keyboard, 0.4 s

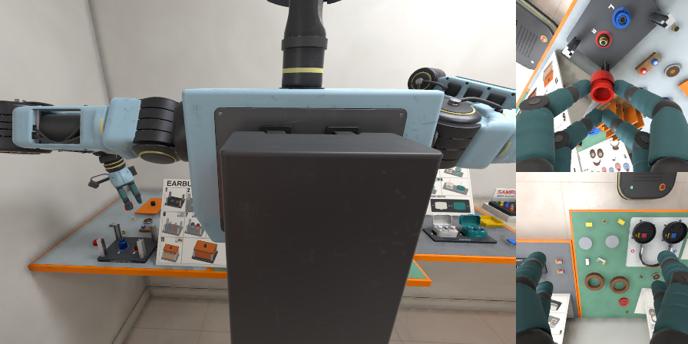R 436 210 653, 0 100 0, -100 0 4, 112, tips 19 -66 131, 19 66 131, -19 66 131, -19 -66 131. L -440 391 748, 19 98 10, -61 3 80, 19, tips 18 18 131, 19 -18 130, -19 -5 130, -19 5 130. Base. Camera 590, 0 35 94, 100 0 0

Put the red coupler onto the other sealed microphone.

L> d1 f79 x15
